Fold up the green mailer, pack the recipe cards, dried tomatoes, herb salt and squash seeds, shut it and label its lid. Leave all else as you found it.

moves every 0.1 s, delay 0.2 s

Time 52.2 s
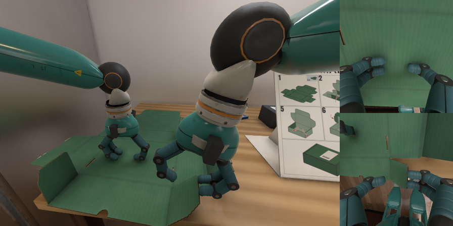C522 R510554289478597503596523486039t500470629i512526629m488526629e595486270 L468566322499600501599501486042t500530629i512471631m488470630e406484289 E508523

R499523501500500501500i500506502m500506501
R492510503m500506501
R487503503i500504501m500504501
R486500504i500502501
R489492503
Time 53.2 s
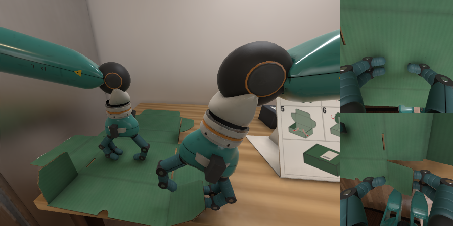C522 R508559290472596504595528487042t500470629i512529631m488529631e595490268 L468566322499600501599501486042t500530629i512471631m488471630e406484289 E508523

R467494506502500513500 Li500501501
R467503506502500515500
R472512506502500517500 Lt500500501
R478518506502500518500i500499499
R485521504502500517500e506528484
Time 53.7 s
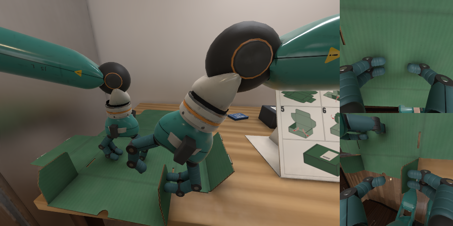C522 R492552292451587507586549488042t500470629i512529631m488529631e592495269 L468566322499600501599501486042t500530629i512471630m488470630e406484289 E508523

R491519503502500514500
R496513502501501508500
R500504501500501502500
R505493500499500493500i500501501 Li500500502m500496505
R511483499498500486500t500501500i500501501m500501501
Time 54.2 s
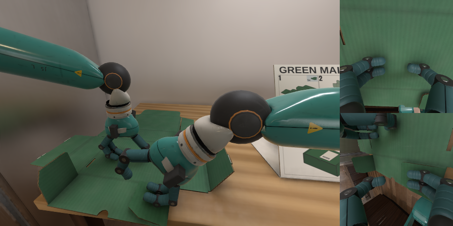C522 R484560293431571510571570490041t500470629i512528630m488528630e593507262 L468566322499600501599501486042t500530629i512471630m488470630e406484289 E508523

R514485500500501481500t500503500i500499500m500498500
R515495499502502478500t500506499i500495499m500495499
R514501500503502478500t500511496i500491497m500491497
R514502500503502478500t500511496i500490497m500490497
R515502500503502478500i500493498m500493498 Lt500501501
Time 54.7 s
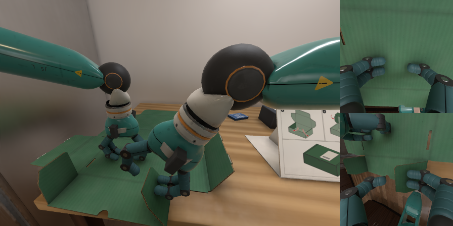C522 R490555292452587511586549489037t500473629i512527630m488527630e590496269 L468566322499600501599501486042t500530629i512471630m488470630e406484289 E508523

R515502501503502478500t500505499i500495499m500495499
R514503501503503478500t500504499i500495499m500495499 Li500499502
R513503500503502479500t500494504i500504503m500504503
R508502500502501486500 Lt500501502
R503501501
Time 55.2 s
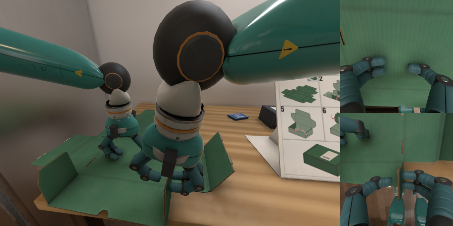C522 R499556292491598519598512487015t500484625i512517627m488517627e578487276 L468566322499600501599501486042t500530629i512472630m488471630e406484289 E508523

hold
hold
Rt500499500
Li500498503
R499502502
R499503503 Lm500496506
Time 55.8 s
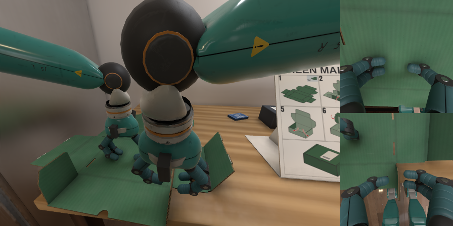C522 R502556292503598521599500486027t500477629i512522630m488521630e573485278 L468566322499600501599501486042t500530629i512471630m488471630e406484289 E508523

hold
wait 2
Rt500505500i500495500m500495500
Li500497503
Rt500505500m500495500
Rt500503500i500495500m500495500
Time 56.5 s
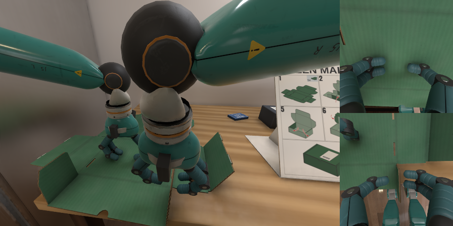C522 R501556292503598521599500486027t500478629i512521630m488521631e573485278 L468566322499600501599501486042t500530629i512472630m488471630e406484289 E508523

Rt500502500i500495500m500495500
Rt500502500i500495500m500495500
Rt500503500i500495500m500495500
Rt500504500i500495500m500495500
Rt500504500i500495500m500495500 Li500496503
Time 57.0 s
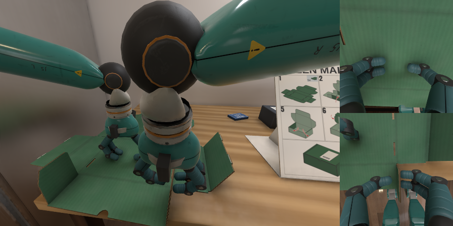C522 R501556292503598521599500486013t500483629i512514630m488513631e573485278 L468566322499600501599501486042t500530629i512471630m488471630e406484289 E508523

Rt500504500i500495500m500495500
Rt500504500i500495500m500495500
Rt500504500i500496500
Rt500500499i500499500m500499500 Lt500502503
Rt500504496i500497497m500496497
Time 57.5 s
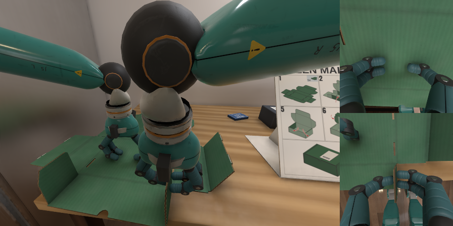C522 R501556292503598521599500486002t500488630i512507631m488507631e573485278 L468566322499600501599501486042t500530629i512471630m488470630e406484289 E508523

Rt500509493i500493495m500492494
Rt500513491i500490493m500490493 Lt500502502i500496503
hold
Rt500512493m500489494 Lt500503502
Ri500490494
hold
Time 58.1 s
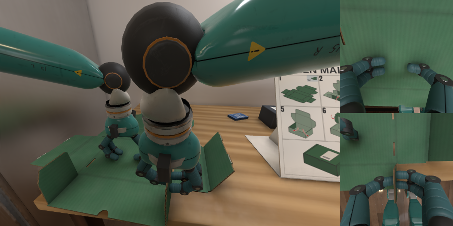C522 R502556292503598521599500486000t500490628i512505630m488505630e573485278 L468566322499600501599501486042t500530630i512471631m488470631e406484289 E508523

Li500495503m500497505
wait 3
R500500503499500500500
R500499505497500501500 Lt500503502
R500498509494500501500
R501497513491500501500
R502497517490500502500
R503498522489500502500
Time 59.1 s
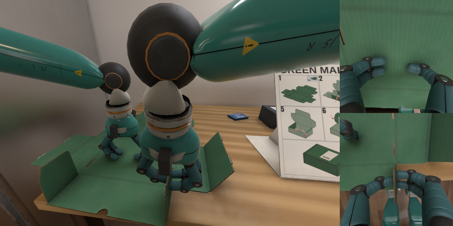C522 R502556293503599516599500486000t500491629i512506630m488505630e573485278 L468566322499600501599501486042t500530630i512471631m488470631e406484289 E508523

R503501524490500502500
R502503525494501501500 Lt500503502
R503507524497501501500
R503511524498501501500
R503514522498501500500 Li500494503
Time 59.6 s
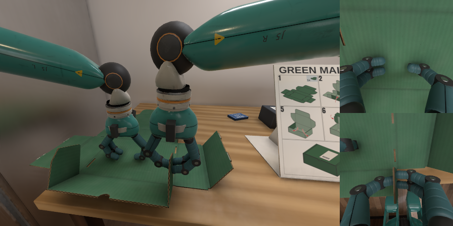C522 R503555301500600497599500486000t500490629i512505630m488506630e572485278 L468566322499600501599501486042t500530630i512471631m488471631e406484289 E508523

R502516519498501500500
R501517516498501501500
R501517513 Li500494502
R500517510499500500500
R500517507
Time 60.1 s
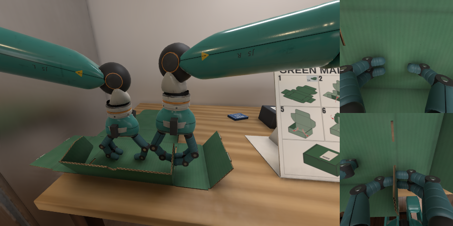C522 R504560310499600492599500486000t500491628i512505630m488506630e568488278 L468566322499600501599501486042t500530629i512471631m488471631e406484289 E508523

R500514505
hold
R499501500t500506497i500494497m500494497 Lt500504502
R499493496t500500501i500499500m500499500 Li500495503
R499488493t500498500i500501500m500501500 L497506499m500497505
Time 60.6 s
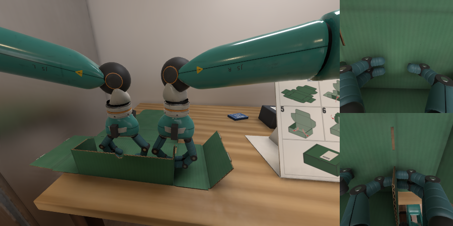C522 R504565313499600491599500487000t500491628i512505630m488506630e565490278 L468566322499600501599501486043t500530629i512470630m488470630e406484289 E508523

R499488491501501500500t500497500i500503500m500503500 L495491503
R500487500t500496499i500505500m500504499 L487480515499500497500t500502501i500496502
R502484517501500499500t500492500i500511500m500510500 L477476530500500492500t500498499i500502499m500498500
R494484527501500499500t500484502i500518500m500517500 L467485537499500490500i500504498m500502497
R479485527502500499500t500484502i500519500m500518500 L462494540498500489500t500497499i500504498m500503496
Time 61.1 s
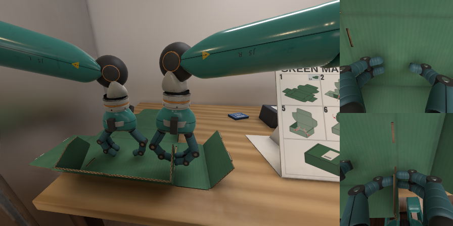C523 R504558310499600493599500486004t500488629i512508630m488509630e568486278 L465561324501600500599499486049t500533631i512466633m488468635e404481288 E508523

R466492520504500499500m500513500 L462498542498500489500t500498499i500503499
R457506507505500500500 L461499541498500489500m500501498
R460521497 L464502537498500490500
R470530491 L468509532499500492500
R479534489501500500500t500500499 L473515525499500495500
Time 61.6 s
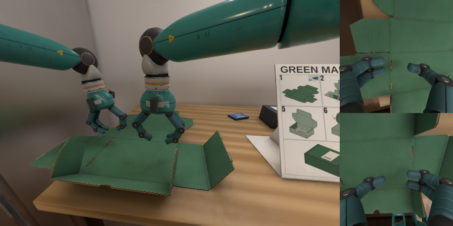C523 R491553322500600498599500486041t500470630i512528630m488528630e551483279 L446556346521598497597478486042t500530630i512470631m488471631e399482285 E508523

R488533493 L479520515500500498500
R495529496 L486521507
R498519498 L492515502
R500513498
R500514498i500500502m500501502
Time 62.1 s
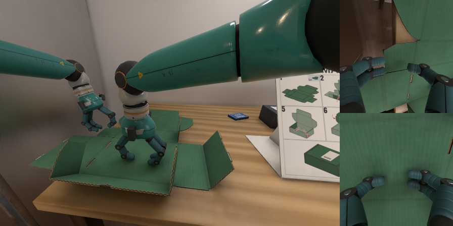C523 R481568319500600500599500486041t500470629i512529629m488528629e539491275 L434562358531595496594469486042t500530629i512471631m488471631e409489288 E508523

Rt500500502m500501503
hold
Rt500500503i500500504m500501504
hold
Ri500500505m500502505
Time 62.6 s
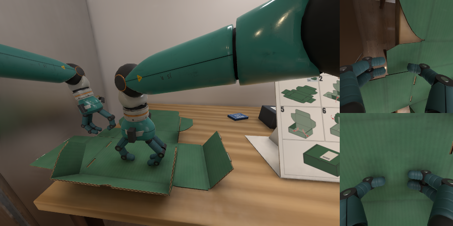C522 R481568319500600501599500486042t500470628i512529628m488529628e538491275 L433564358530595496594469487042t500530629i512471631m488471631e410491289 E508523

R500514498t500499504
Rm500502505
Rm500502505
Ri500500504
L499500503
Ri500501504m500503505 L499500504
hold
Rt500498503 L500501502
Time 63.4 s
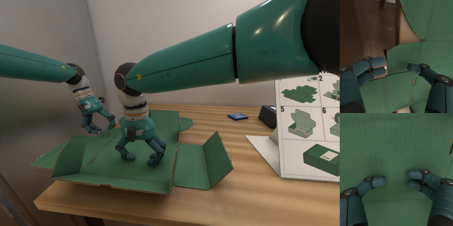C522 R481568319500600501599500486041t500471629i512529630m488528630e538491276 L433564358530595496594470487042t500530629i512471631m488471631e410490289 E508523

hold
hold
L499505501499500498500
R500516498499499501500i500501505m500504505 L499511500499499496500
L500513501499499494500
L501510502499499491500
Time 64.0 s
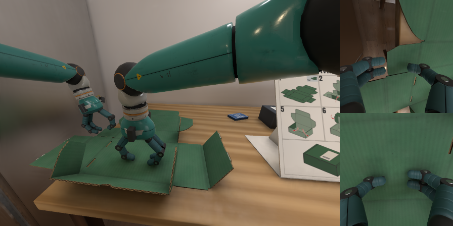C522 R481568319501600501599499486041t500471630i512529630m488528630e538491276 L433565359531595496594468487042t500530629i512471631m488471631e412491289 E508523

Rt500497502 L504507501499500490500
R500516498m500505505 L508504500499500492500
Ri500502504 L511501500499500496500e505502501
L508496501499500501500e480498496
L505491502500500504500
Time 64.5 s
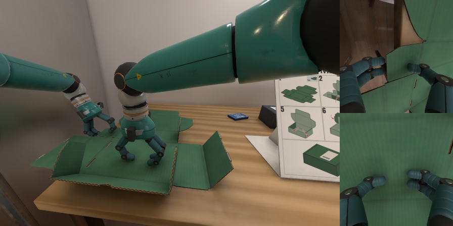C522 R481568319501600501599499486041t500470630i512529631m488528630e538491276 L435569358545589495588454488042t500530629i512471631m488471631e422496291 E508523

Rm500506505 L504485502501500508500
L507478502502500512500
Rt500497502i500503504m500507505 L511473500502500510500
L517473499
L523476499499500496500i500500499
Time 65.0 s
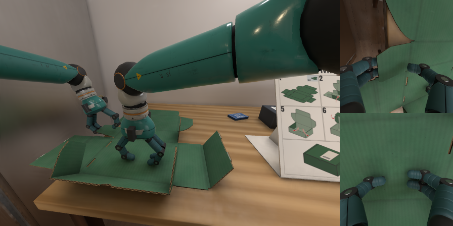C522 R481568319501600501599499486041t500470630i512529631m488528630e538491276 L439562358535594496593465488042t500530629i512471631m488471631e409490289 E508523

L529481498498500491500
L532491497498500488500i500501499m500501500
L534500497498500485500
Rt500496502m500508505 L531510497497500483500
L524517498497500482500
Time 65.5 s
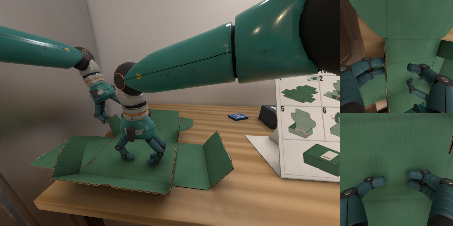C522 R481568319501600501599499486041t500470630i512529631m488528630e538491276 L452550356541591495590458488043t500530629i512470631m488471631e407486289 E508523

L517521499498500483500
Ri500504504 L511522500498500485500
L506516500498500489500
Rm500509504 L502508500
L499500501500500504500i500499501
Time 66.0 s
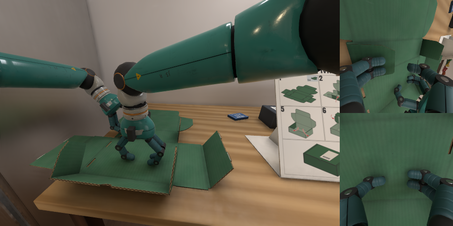C522 R481568319501600501599499487041t500470630i512529631m488528630e538491276 L465557354567574491573432490042t500530629i512471630m488471631e414497288 E508523

Ri500503503 L493488502501500512500
L486483504502500516500m500499501
Ri500503504 L483491504503500519500
L484500504503500521500m500499500
L485502505503500521500
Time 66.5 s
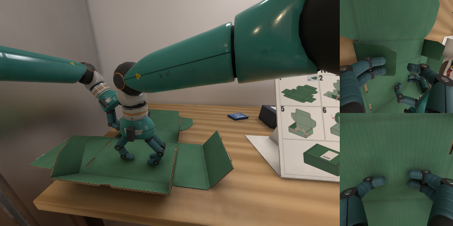C522 R480568319501600501599499487042t500470629i512530630m488529630e538491276 L462553355558581493581442490041t500530629i512471631m488472631e410492288 E508523

Rt500496502m500509505 L485503505502500521500
L485504505502501521500
L486504504503501521500
Ri500502504 L486503504503500521500
L489503504502500516500
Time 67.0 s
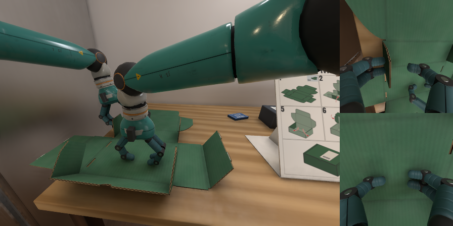C522 R480568319501600501599499487042t500470629i512530630m488529630e538491276 L453554356522598497597478487042t500530629i512471631m488471631e412484291 E508523

Rm500509506
Ri500502505
Rt500496503
hold
hold
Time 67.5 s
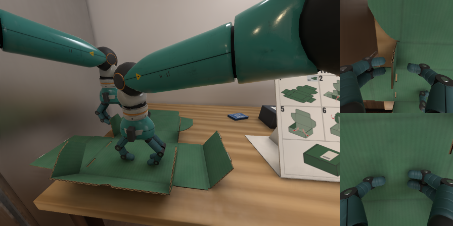C522 R480568319501600501599499487042t500470630i512529630m488529630e538491276 L448555357500600501599500487042t500530629i512471631m488471631e415481293 E508523

hold
L500503500
L500504500
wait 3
Rm500510505 Lt500495500i500505500m500505500
Rm500510506
Lt500495500i500505500m500505500
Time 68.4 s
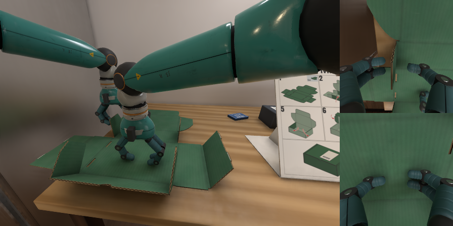C522 R480568319501600501599499487042t500470630i512529630m488529630e538491276 L448556357500600501599500487042t500530629i512471631m488471631e415481293 E508523

Lt500497500i500505500m500505500
Li500505500m500505500
Rm500511506 Lt500498500i500505500m500505500
Rt500496502 Lt500497500i500505500m500505500
Lt500497500i500505500m500505500
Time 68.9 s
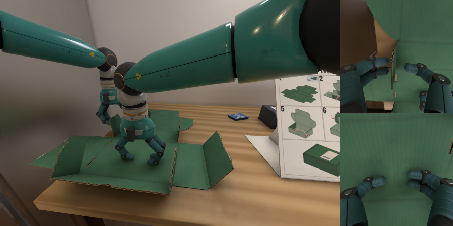C522 R480568319501600501599499487042t500470630i512529631m488529630e538491276 L448556357500600501599500487029t500524630i512478631m488478631e415481293 E508523

Lt500496500i500505500m500505500
Ri500502504 Lt500496500i500505500m500505500
Lt500496500i500505500m500505500
Lt500496500i500505500m500505500
Lt500496500i500505500m500505500
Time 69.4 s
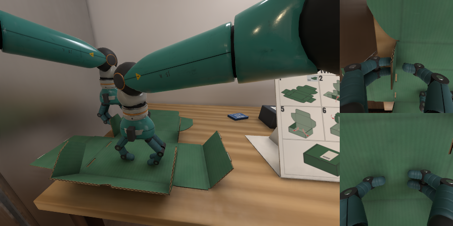C522 R480568319501600501599499487042t500470630i512529631m488529630e538491276 L448556357500600501599500487018t500520630i512485631m488485631e415481293 E508523

Lt500496500i500505500m500505500
Lt500495500i500505500m500505500
Rm500512506 Lt500495500i500505500m500505500
Lt500495500i500504500m500504500
Lt500495500
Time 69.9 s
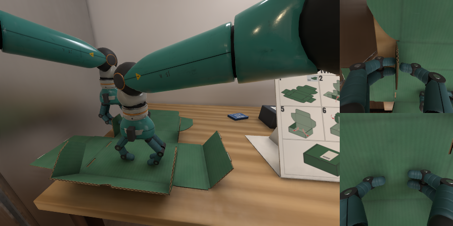C522 R480568319501600501599499487042t500470630i512529630m488529630e538491276 L448556357500600501599500487005t500514630i512492631m488492631e415481293 E508523

Lt500495496i500505497m500504497
Lt500489491i500510493m500509493
Lt500484487i500514490m500514490
Lt500485488m500513491
Lt500484489i500515491m500514492
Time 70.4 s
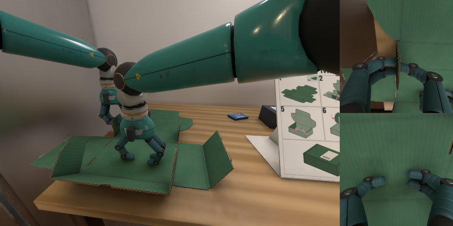C522 R480568319501600501599499487042t500470630i512529630m488529630e538491276 L448556357500600500599500487000t500510629i512494631m488495630e415481293 E508523

Lt500485489
hold
Li500515490m500514491
Rm500512506
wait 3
L501500500
L501498498502500499500
L500497494505500499500
Rm500513506 L500495489507500498500
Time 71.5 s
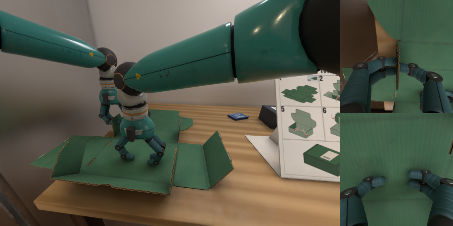C522 R480568319501600501599499487042t500470630i512530630m488529630e538491276 L448556357500600501599500487000t500509629i512495631m488495630e415481292 E508523

Ri500501504 L499495485509501498500
L499497482510501498500
L499499479510501498500
L500501477510501498500
Rm500512506 L500505477510501497500
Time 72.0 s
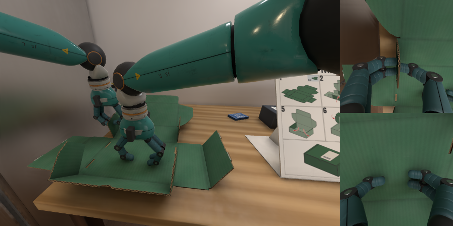C522 R480568319501600500599499487043t500469630i512530631m488530630e538491275 L446553351501598519599501488000t500510630i512495630m488495631e401477287 E508523

L500509476510501497500
L500512476508501498500
L500516478504502499500
L501518481502502499500t500484488i500515493m500514490
Rt500497502 L501518484501502499500
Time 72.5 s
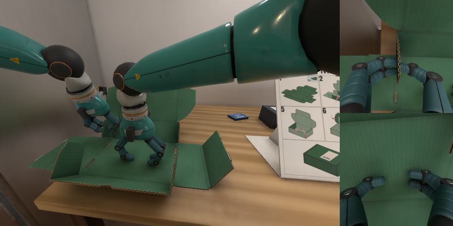C522 R480568319501600501599499487043t500469630i512530631m488530630e538491276 L445554342504592539599501489000t500510630i512494629m488495631e388476278 E508523

Rt500497501i500500503 L501518487
Rt500498501 L501516491500501500500
L502515493e500504500
L502515495
Rm500511506 L502513497
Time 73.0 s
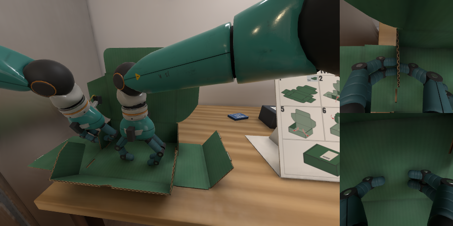C522 R480568319501600500599499487043t500469629i512530630m488529630e537491276 L445560336505590543599500488000t500510629i512493630m488495631e384479275 E508523

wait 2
Ri500499504
hold
Rt500499502
hold
R501505499
R500487498499499501500i500499503 L502511498
R500466499t500501500i500500502 L501510498
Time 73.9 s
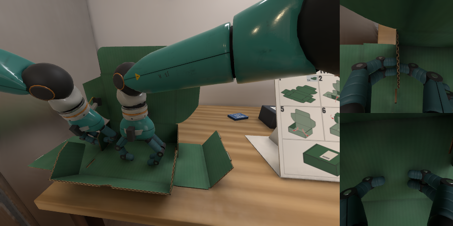C522 R480568319501600500599499487043t500469630i512530631m488529630e537491276 L445561336505590544599500489000t500509629i512493630m488495631e384479275 E508523

R500446502t500501499i500500499m500499499 L501509497
R507445496501499501500i500500497m500491495
R518453488502499500500t500501499m500490495
R531470480504500499500 L501509498
R541489473506500499500
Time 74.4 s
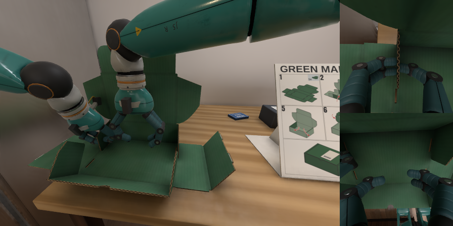C522 R481547317500600501599500488046t500469630i512529633m488536634e545479279 L445560335505590543599500488000t500509629i512494630m488495631e384479275 E508523

R543508472508500499500
R536527479512501498500
R523538487514500498500
R509538494512500499500
R501528499508500499500
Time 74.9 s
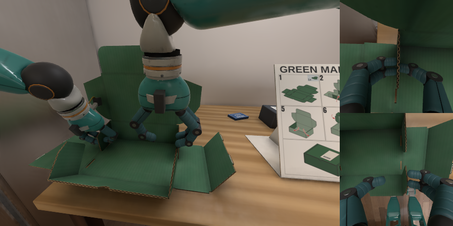C522 R501543306502598518599500488042t500470630i512529631m488530631e571475279 L445560335505590543599500488000t500509629i512494630m488495631e384479275 E508523

R500515500
R500505500
hold
hold
R500502501
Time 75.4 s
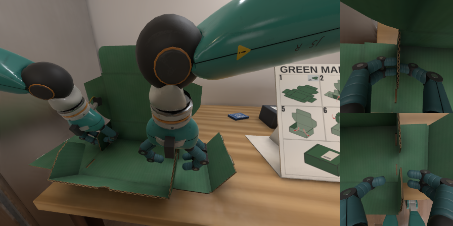C522 R503555304504595531599500488042t500470630i512529631m488529631e573480278 L445560335505590543599500488000t500509629i512494630m488495631e384479275 E508523

Rt500507500i500497500m500496500
Rt500509500i500495500m500495500
Ri500495500m500495500
Rt500503500i500495500m500495500
Ri500495500m500495500
Ri500495500m500495500
Rt500501500i500495500m500495500
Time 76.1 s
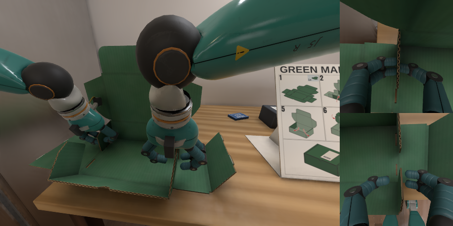C522 R503555304504595531599500488029t500478630i512524631m488524631e573480278 L445560335505590543599500488000t500509629i512494630m488495631e384479275 E508523

Rt500503500i500495500m500495500
Ri500495500m500495500
Rt500504500i500495500m500495500
Rt500504500i500495500m500495500
Ri500495500m500495500
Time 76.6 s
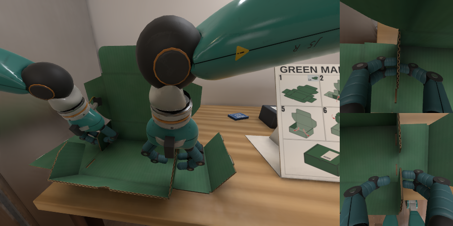C522 R503555304504595530599500488020t500480630i512517631m488517631e573480278 L445560335505590543599500488000t500509629i512494630m488495631e384479275 E508523

Rt500504500i500495500m500495500
Rt500504500i500495500m500495500
Rt500505500i500495500m500495500
Rt500505499i500495500m500494500
Rt500505499i500495500
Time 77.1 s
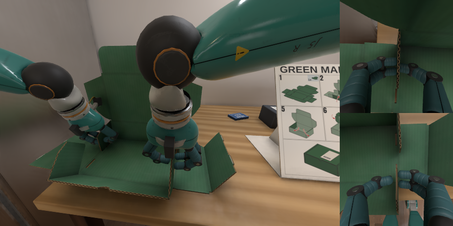C522 R503555304504595530599500488008t500485630i512510631m488510631e573481278 L445560335505590543599500488000t500509629i512494630m488495631e384479275 E508523

Rt500505499m500499499
Rt500504497i500497498m500496497
Rt500508494i500493495m500492495
Rt500512490i500489492m500488492
Ri500490493m500489493
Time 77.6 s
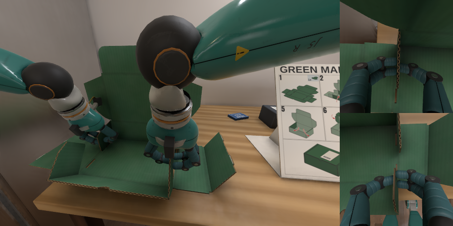C522 R503555304504595530599500488000t500490630i512506631m488507631e573481278 L445561335505590543599500488000t500509629i512494630m488495631e384479275 E508523

Rt500513491i500489493m500488493
hold
Rt500512492
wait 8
R500501504497500501500
R500503507493500501500 Li500515490
